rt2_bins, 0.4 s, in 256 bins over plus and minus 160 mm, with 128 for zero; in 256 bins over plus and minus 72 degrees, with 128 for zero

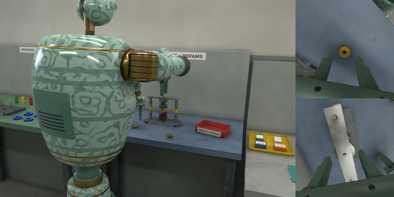R 583 -63 1037, -1 0 -100, -99 -16 1, 56. L 426 33 909, 1 -1 -100, -61 79 -1, 46. Base. Camera -737 -712 1372, 84 48 -25, 50 -87 1

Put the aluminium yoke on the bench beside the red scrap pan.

0 128 128 111 128 128 128 126 128 128 128 128 128 128 149 128 128 128
